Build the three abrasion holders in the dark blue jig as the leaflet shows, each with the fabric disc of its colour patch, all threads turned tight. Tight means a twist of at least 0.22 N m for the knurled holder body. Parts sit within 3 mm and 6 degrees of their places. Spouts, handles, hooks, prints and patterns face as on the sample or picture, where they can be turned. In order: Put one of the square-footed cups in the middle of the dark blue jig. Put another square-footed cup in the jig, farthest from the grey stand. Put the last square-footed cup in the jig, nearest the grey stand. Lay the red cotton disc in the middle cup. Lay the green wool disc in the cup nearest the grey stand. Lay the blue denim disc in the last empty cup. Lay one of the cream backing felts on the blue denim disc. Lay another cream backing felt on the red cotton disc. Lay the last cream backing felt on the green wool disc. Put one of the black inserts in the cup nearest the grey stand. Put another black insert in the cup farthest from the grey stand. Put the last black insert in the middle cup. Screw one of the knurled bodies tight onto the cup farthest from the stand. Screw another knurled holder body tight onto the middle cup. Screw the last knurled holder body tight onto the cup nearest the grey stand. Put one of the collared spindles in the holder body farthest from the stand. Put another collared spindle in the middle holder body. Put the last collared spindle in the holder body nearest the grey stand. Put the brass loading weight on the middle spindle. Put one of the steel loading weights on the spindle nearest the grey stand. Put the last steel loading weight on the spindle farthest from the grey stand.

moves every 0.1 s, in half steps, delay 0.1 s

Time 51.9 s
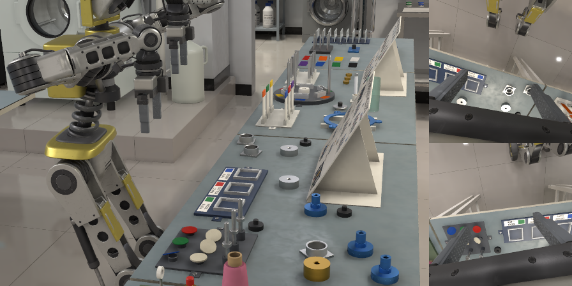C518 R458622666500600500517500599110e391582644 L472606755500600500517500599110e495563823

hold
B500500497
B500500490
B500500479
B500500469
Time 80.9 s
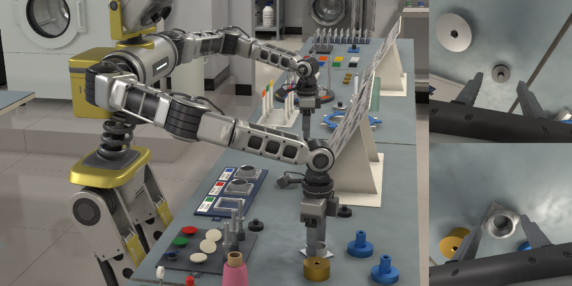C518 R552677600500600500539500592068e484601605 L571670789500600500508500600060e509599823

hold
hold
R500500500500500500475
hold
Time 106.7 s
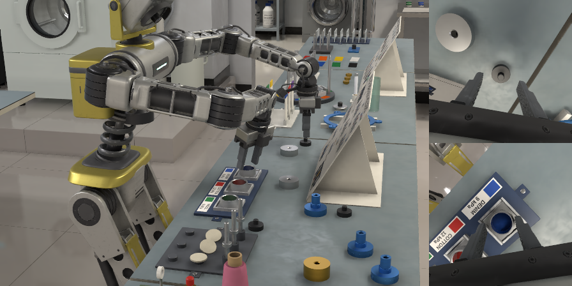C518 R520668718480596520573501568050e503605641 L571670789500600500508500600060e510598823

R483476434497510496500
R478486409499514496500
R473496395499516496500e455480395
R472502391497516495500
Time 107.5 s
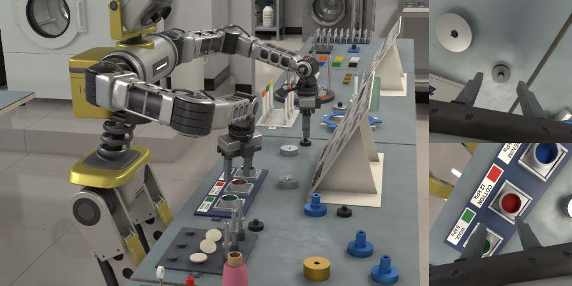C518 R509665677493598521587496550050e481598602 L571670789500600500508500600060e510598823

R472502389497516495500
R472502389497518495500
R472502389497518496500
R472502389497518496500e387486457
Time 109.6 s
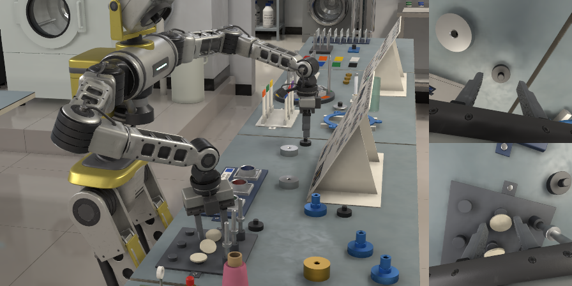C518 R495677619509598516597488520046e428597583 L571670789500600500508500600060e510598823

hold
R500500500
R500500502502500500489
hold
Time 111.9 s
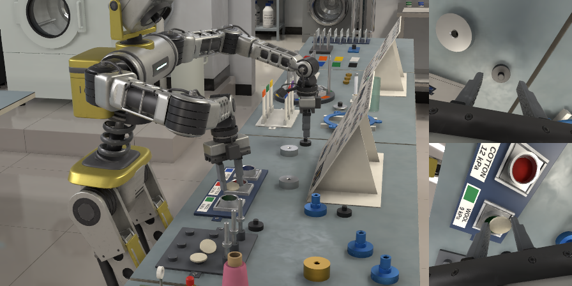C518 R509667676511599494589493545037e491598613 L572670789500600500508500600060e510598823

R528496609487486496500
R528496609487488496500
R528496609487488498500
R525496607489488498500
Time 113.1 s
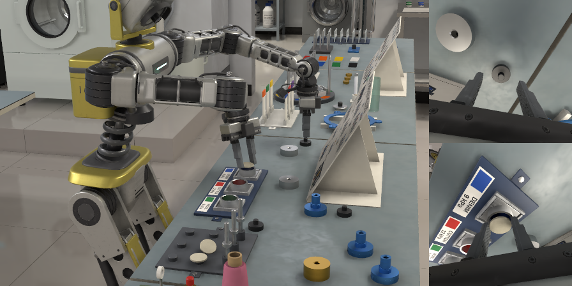C518 R520671719516596478579501561037e506601661 L571670789500600500508500600060e510598823

R500504500
R500506500
hold
hold
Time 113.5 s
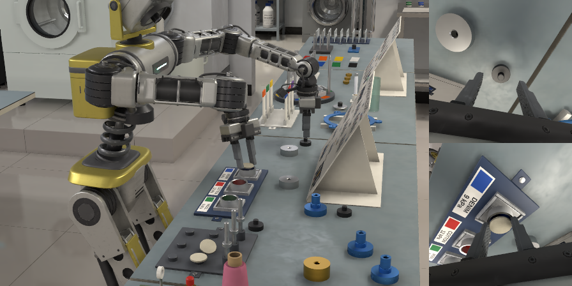C518 R520671719516596478579501561037e506601661 L571670789500600500508500600060e510598823

R500500500500500500513
hold
hold
hold
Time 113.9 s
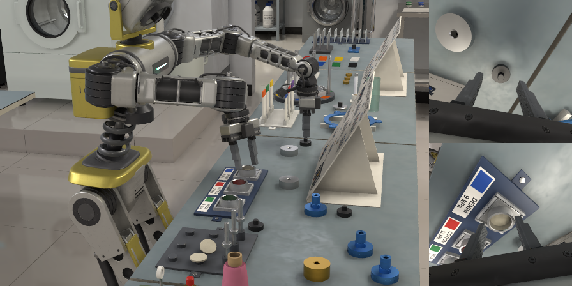C518 R520671719516596478579501561050e506601661 L571670789500600500508500600060e510598823

R500498500
R500486500
R499472494500502500500
R492468469502502500500
R487474444504504499500
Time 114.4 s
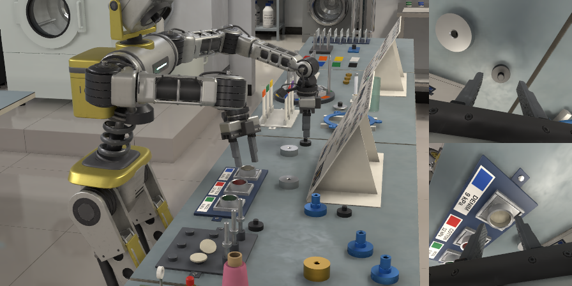C518 R519668718516596478580500560050e506599658 L571670789500600500508500600060e510598823

R482484418504504501500
R477494403502504502500
R475500395502506502500
R475502395504506501500
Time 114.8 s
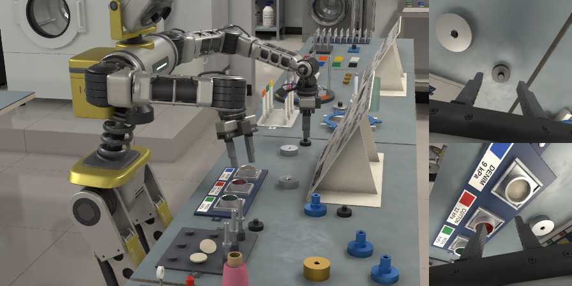C518 R515665700516597480581499558050e503596637 L571670789500600500508500600060e510598823

R475502395504506501500
R475500395504506501500
R475500395504506501500
R475502395504506501500
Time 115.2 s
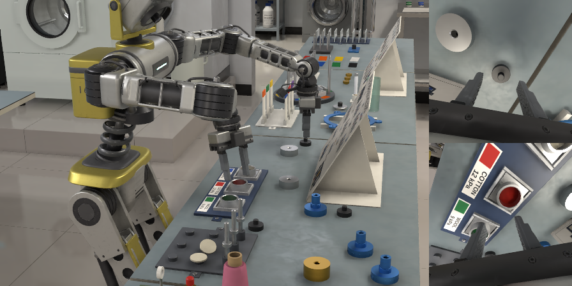C518 R510665677514598483584497554050e492594614 L571670789500600500508500600060e510598823

R475502395502506502500
R475502395502506502500
R477500394504506501500
R477500394504506501500
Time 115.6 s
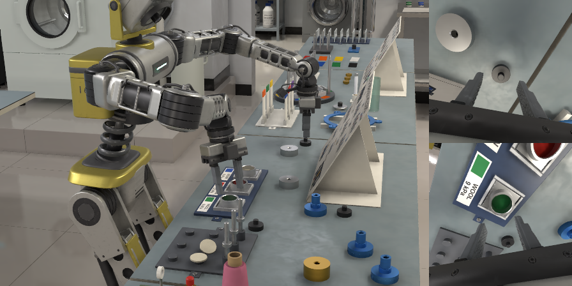C518 R505665654513598486586496551050e471593594 L571670789500600500508500600060e510598823

R475500395504506501500
R475502395504508501500
R475502395504508501500
R475502395504506501500
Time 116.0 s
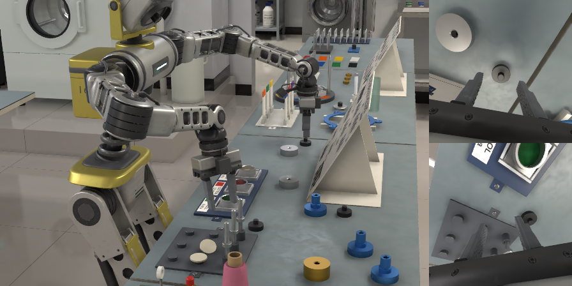C518 R500665632512599489589494546050e444593584 L571670789500600500508500600060e510598823

R475502395502504502500
R476504399502504502500
R480512410502504502500
R484520428502504502500
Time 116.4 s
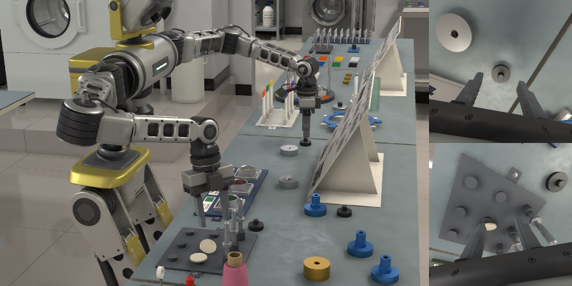C518 R495666610511599492590494543050e425594584 L571670789500600500508500600060e510598823

R489524457
R493524483500502500500
R497516496
hold
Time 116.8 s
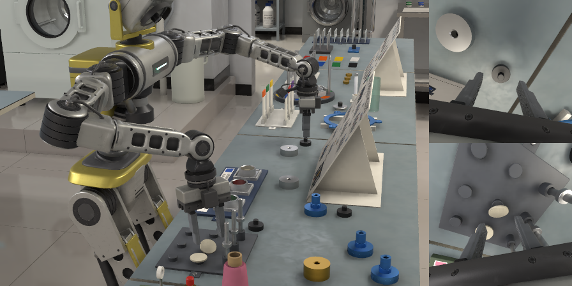C518 R492671602510599493591494541050e422595584 L571670789500600500508500600060e510598823

hold
R500500502
R500502502
R498512509
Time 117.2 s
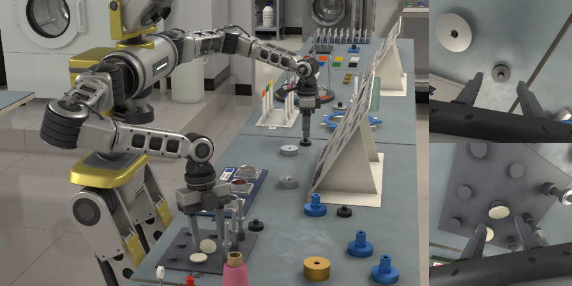C518 R492672602510599492591494541050e422595584 L571670789500600500508500600060e510598823

R496522513502500500500
R497524515
R496520513
R496512509
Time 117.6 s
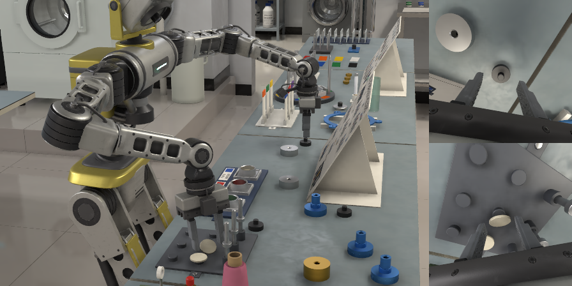C518 R492676605510599493591493541050e424595584 L571670789500600500508500600060e510598823

R498504502
hold
hold
R500500500500500500486
hold
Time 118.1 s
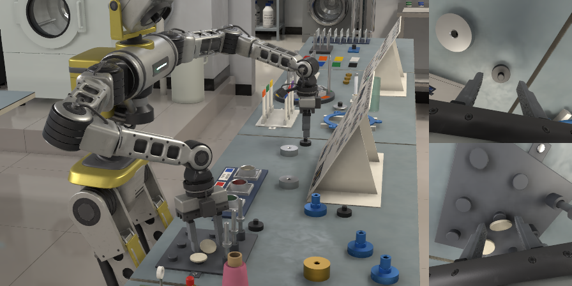C518 R492677605510599493591493541049e424596584 L571670789500600500508500600060e510598823

hold
R500500500500500500497
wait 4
R500490502
R501476504498498500500
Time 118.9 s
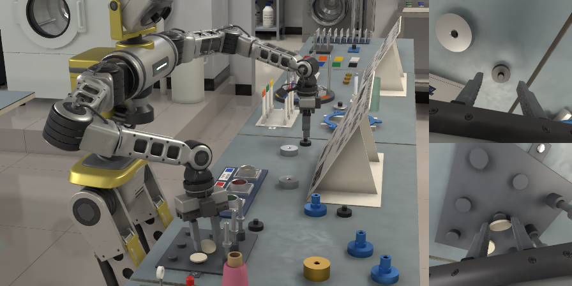C518 R492676605510599493591493541037e424595584 L571670789500600500508500600060e510598823

R506466521494498499500
R514464550491498496500e532490496
R522470577487496495500e562490494
R523482595484494493500e598492499
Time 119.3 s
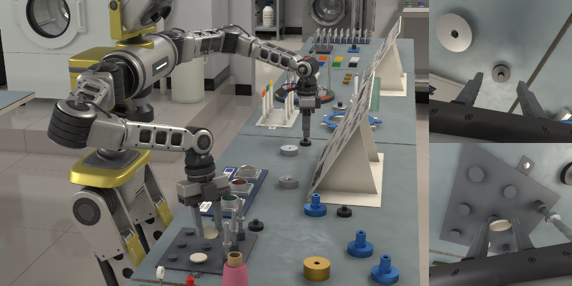C518 R494669615513598487590494543037e430594583 L571670789500600500508500600060e510598823

R525492605482492491500
R527492607482492491500
R527494607482492491500
R527494607482492491500
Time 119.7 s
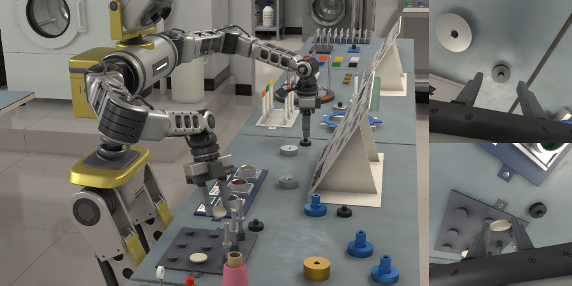C518 R500667638520595475587495550037e460595589 L571670789500600500508500600060e510598823

R526494609484492491500e650514588
R526494609484494491500
R528494609482494491500e627504626
R528494609482492493500e610488641
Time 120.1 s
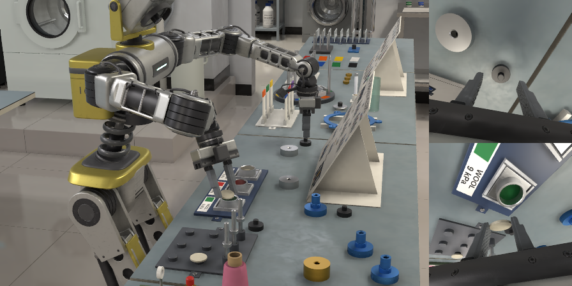C518 R505666661528589464584496554037e490597611 L571670789500600500508500600060e510598823

R528494609482492491500e592468655
R526496609482492491500e569454664
R523500604484492493500e545454654
R520510590487494495500e523480628
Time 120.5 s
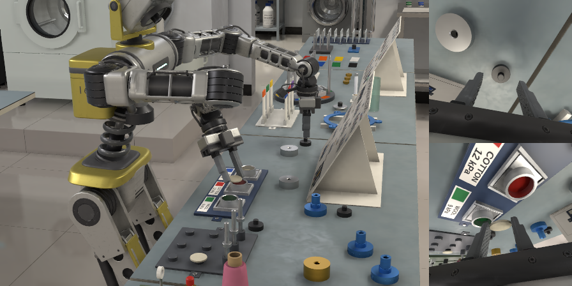C518 R511665686536581453580499559037e505589645 L572670789500600500508500600060e510598823

R514518562491496496500
R506526531
R502522510
R500512502
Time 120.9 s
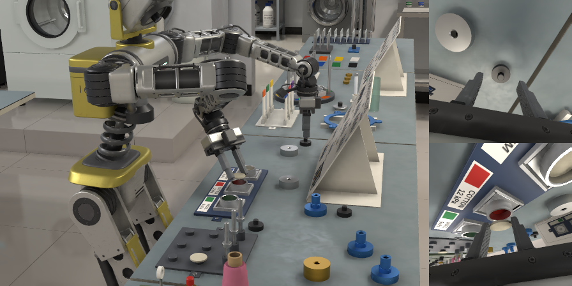C518 R513669692537579451580500560037e506592657 L571670789500600500508500600060e510598823

hold
hold
hold
R500504502
R503508504
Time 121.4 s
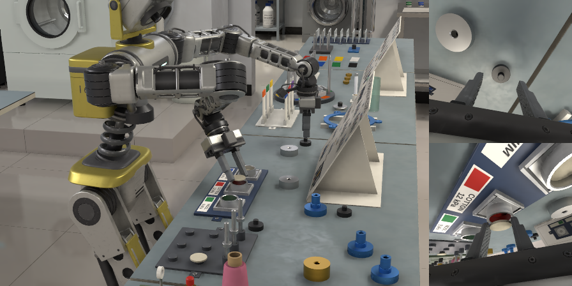C518 R513670692537579451580500560037e506592657 L571670789500600500508500600060e510598823

hold
hold
hold
R500502500500498500513
hold
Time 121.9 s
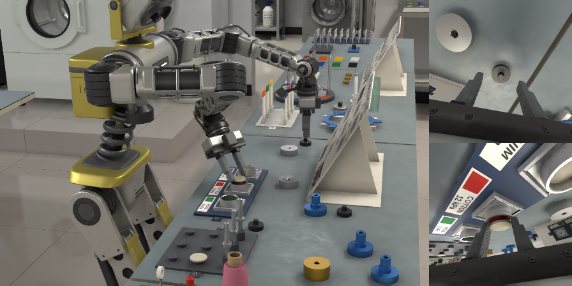C518 R513671693537579451580500561039e506592658 L571670789500600500508500600060e510598823

R500502498500500500500
hold
R500492498
R500478498
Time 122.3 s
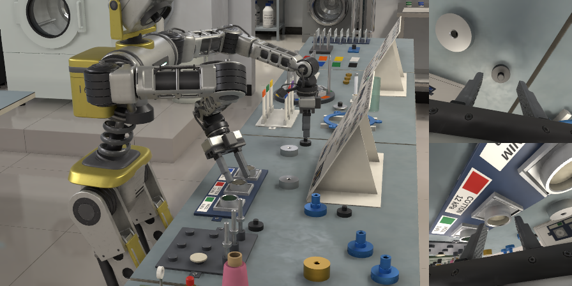C518 R513670693537579451579500561050e506592658 L571670789500600500508500600060e510598823

R498468488502498502500
R491468467505496505500
R484476440508494509500
R479488416509492513500
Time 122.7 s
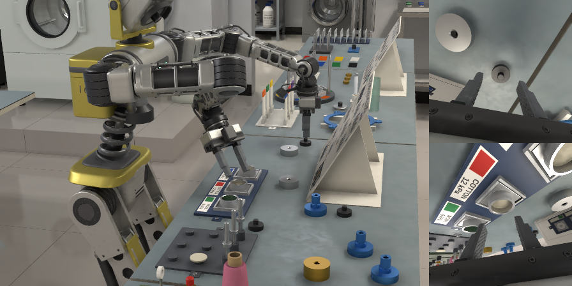C518 R511664686536582455578500563050e505586648 L571670789500600500508500600060e510598823

R477498403511490514500
R474504399511488514500
R471504398511488514500
R472504400511488516500
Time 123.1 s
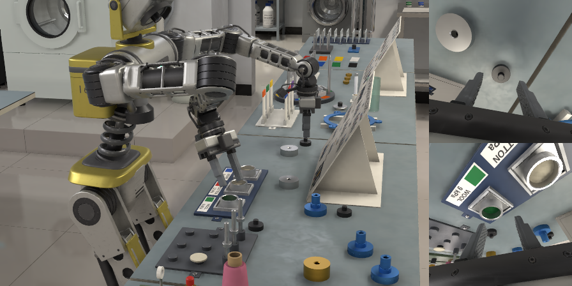C518 R506664665531589465572503570050e495581621 L571670789500600500508500600060e510598823

R472504400513490516500
R474504399513490516500
R474502399513488516500e357504394
R472502400513488516500e338530406
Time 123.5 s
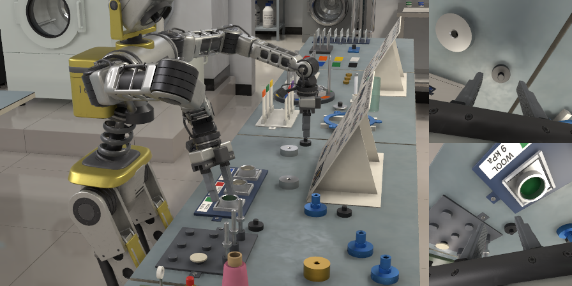C518 R500665643523595477565503576050e469579595 L571670789500600500508500600060e510598823

R472502400513488516500e330554426
R472502400511488514500e340556452
R469504398511488514500e357548478
R471504398511488516500
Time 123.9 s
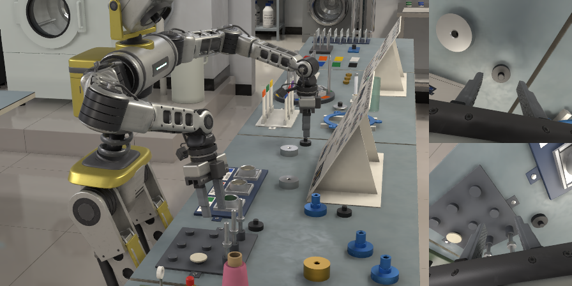C518 R494665622514598488558502582050e435589583 L571670789500600500508500600060e510598823

R471504398511488516500
R473502397511488514500
R473508405509490513500
R478518421508492511500
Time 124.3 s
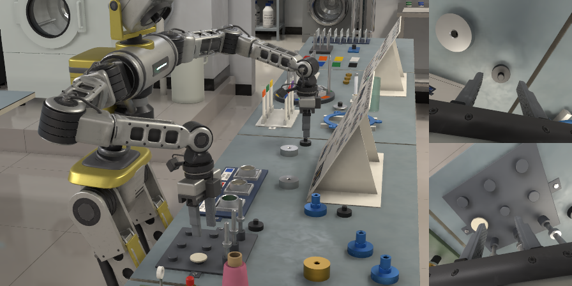C518 R488666600504600497551500586050e419593584 L571670789500600500508500600060e510598823

R485526444505492507500
R492528471
R496522491500498502500
hold
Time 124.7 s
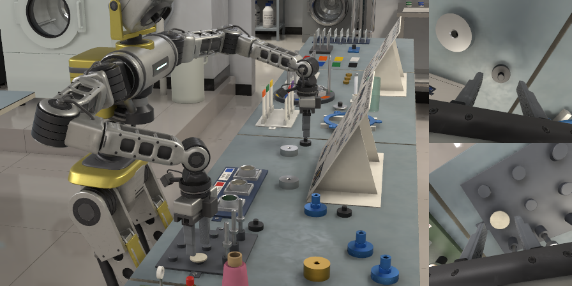C518 R486672592500600500548500588050e418594584 L571670789500600500508500600060e510598823

R500502500
hold
hold
R500510500
R500520498
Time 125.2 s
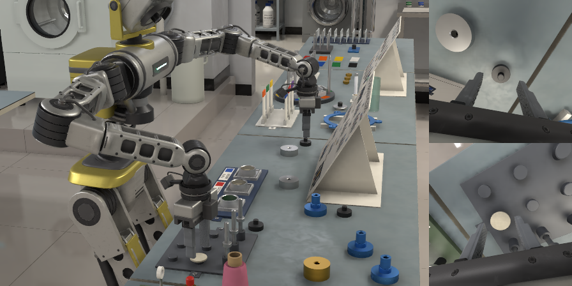C518 R486673592500600500548500588050e418594584 L571670789500600500508500600060e510598823

R500522498
R502518498
R500510500
hold
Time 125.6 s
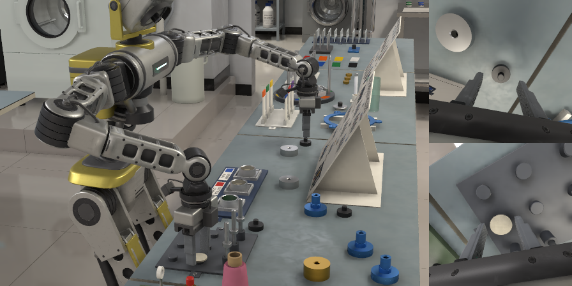C518 R486676592500600500548500588050e420594584 L571670789500600500508500600060e510598823

R500500500
hold
R500500500500500500486
hold
hold
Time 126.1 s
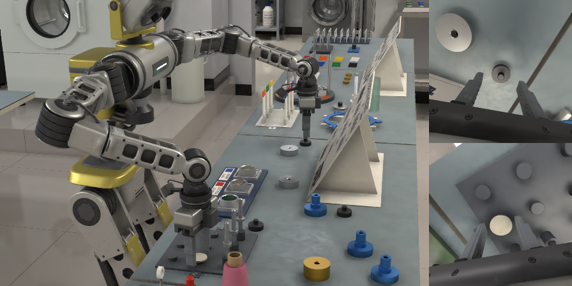C518 R486676592500600500548500588037e420594584 L571670789500600500508500600060e510598823

R500500500500500500497
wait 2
R500500500500500500496
R500500500500500500508
R500498500
R500484502
R504470509
R509464535
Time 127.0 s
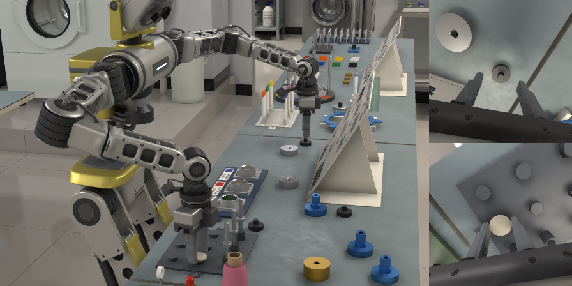C518 R486674592500600500548500588037e419594584 L571670789500600500508500600060e510598823

R516466562
R523476587
R528486600
R527494607
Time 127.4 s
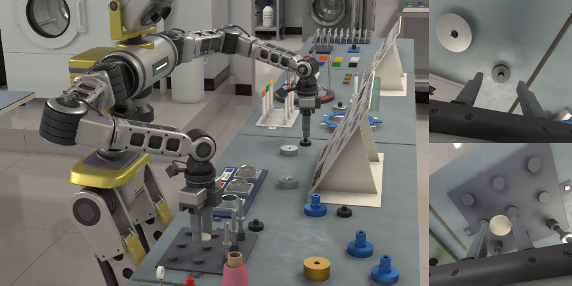C518 R491668610500600500548500588037e427592583 L571670789500600500508500600060e510598823

R527496607
R527496607e595484508
R527496607e605482516
R527494607e612486529
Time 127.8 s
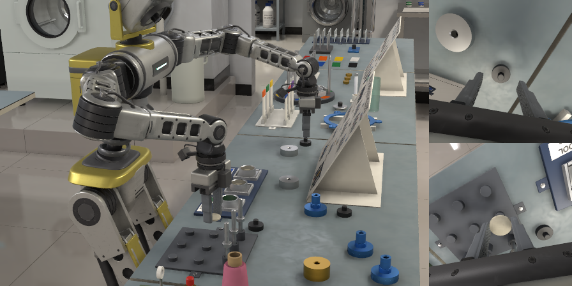C518 R496667630500600500548500588037e448589585 L571670789500600500508500600060e510598823

R527496607
R527498605
R527498603
R524506591
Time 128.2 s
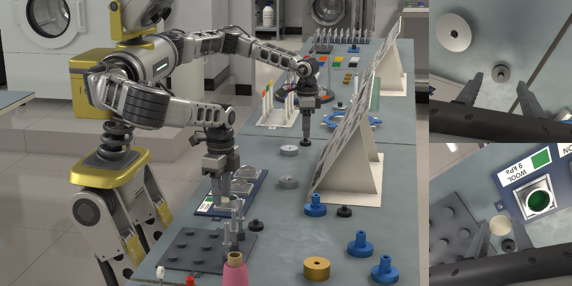C518 R502666653500600500548500588037e471588595 L571670789500600500508500600060e510598823

R519516574
R513524542
R505526517
R501518504
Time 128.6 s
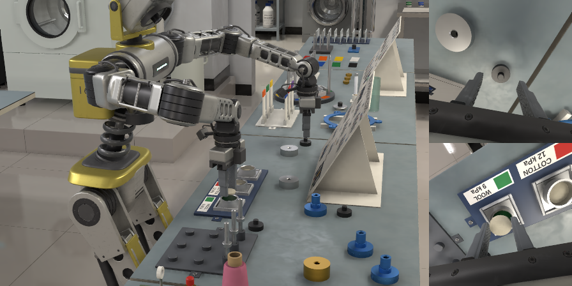C518 R505670666500600500548500588037e481592602 L571670789500600500508500600060e510598823

hold
hold
hold
R502502498
R502506498e503496504
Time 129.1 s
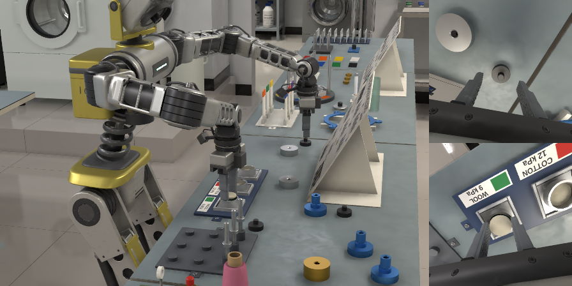C518 R505672666500600500548500588037e481592602 L571670789500600500508500600060e510598823

hold
hold
hold
R500502498500500500513
hold
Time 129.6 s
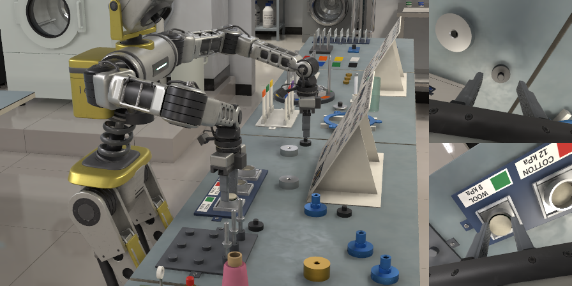C518 R505672666500600500548500588037e482592603 L571670789500600500508500600060e510598823

hold
R500500500
R500492500500498500500
R502480498500496500500
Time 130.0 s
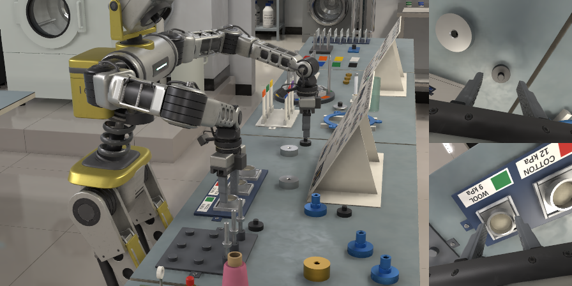C518 R505672666500600500547500588050e481592602 L571670789500600500508500600060e510598823

R509472484500490500500
R519472464500478500500
R527480444500470500500
R535490430500466500500
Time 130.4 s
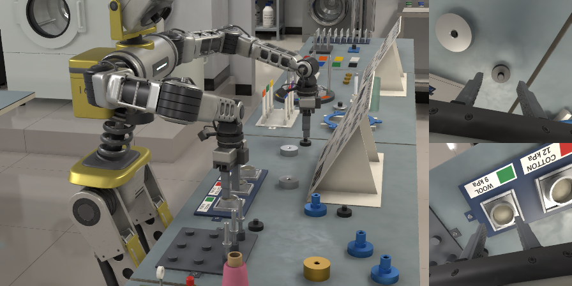C518 R508667661500600500537500593050e476588598 L571670789500600500508500600060e510598823

R540496423500464500500
R539498421500464500500
R536504425498464500500
R532512436498468500500
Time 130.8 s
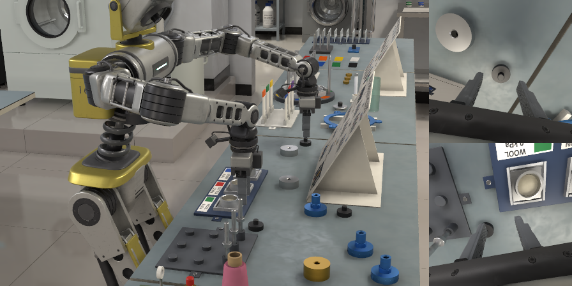C518 R516666644500600501512499599050e469588594 L571670789500600500508500600060e510598823

R524520455498476500500
R511524475500488500500
R504518491500496500500
hold
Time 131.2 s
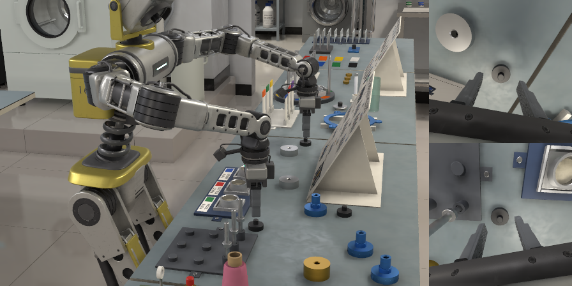C518 R520670636500600500498500600050e468590593 L571670789500600500508500600060e510598823

R500502500
hold
hold
R500514500500500500484
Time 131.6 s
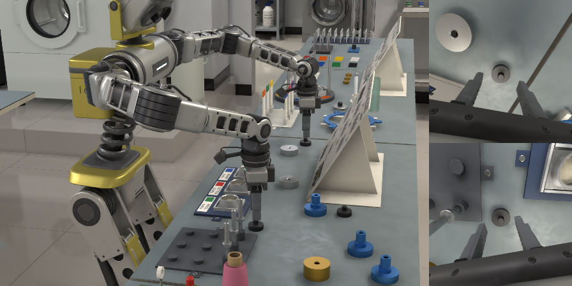C518 R520671636500600500498500600050e468590593 L571670789500600500508500600060e510598823

R500526500
R500530500
R500524502e509504506
R500514500
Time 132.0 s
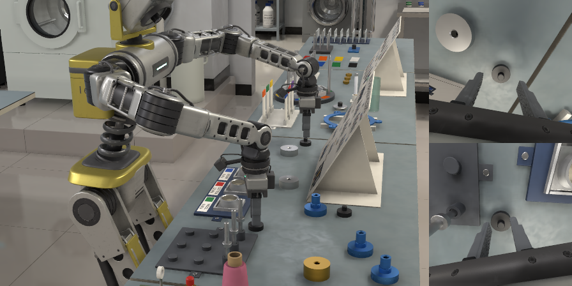C518 R520676636499600500498500600034e470592594 L571670789500600500508500600060e510598823

hold
hold
R500500500
R500500500500500500476
